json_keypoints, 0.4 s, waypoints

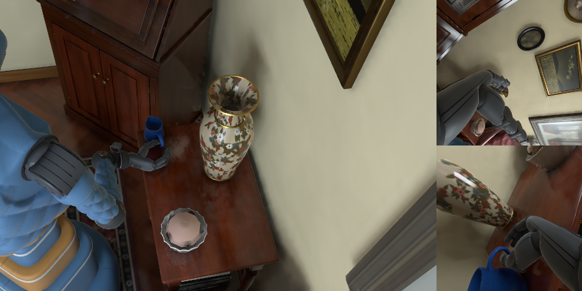R 480 -239 55, 99 -10 -6, -12 -94 -32, 28, tips 17 25 123, 26 69 125, 6 69 124, -15 70 121. L 401 52 682, -31 -94 15, -87 34 36, 96, tips 17 13 122, 29 -106 123, 6 -107 125, -18 -107 121. Camera -323 -804 1609, 50 22 -84, 53 -84 10
{"right": {"points": [361.2, -227.1, 62.1, 483.1, -216.9, 62.2, 477.6, -261.8, 47.0], "thumb": [17.0, 24.7, 123.1], "index": [25.5, 68.9, 124.9], "middle": [5.6, 68.9, 124.2], "ring": [-14.6, 69.6, 121.2]}, "left": {"points": [438.0, 164.6, 664.0, 350.4, 71.9, 702.7, 451.1, 32.0, 661.2], "thumb": [16.8, 12.6, 122.0], "index": [29.1, -106.0, 123.5], "middle": [5.6, -106.9, 124.6], "ring": [-18.0, -107.0, 121.0]}}

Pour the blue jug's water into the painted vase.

{"right": {"points": [363.1, -227.0, 62.8, 485.1, -216.4, 62.9, 479.5, -261.9, 47.4], "thumb": [17.1, 23.9, 122.9], "index": [25.4, 69.4, 124.2], "middle": [5.6, 69.0, 124.2], "ring": [-14.9, 69.5, 121.2]}, "left": {"points": [438.0, 164.6, 664.1, 350.4, 72.0, 702.7, 451.1, 32.0, 661.3]}}
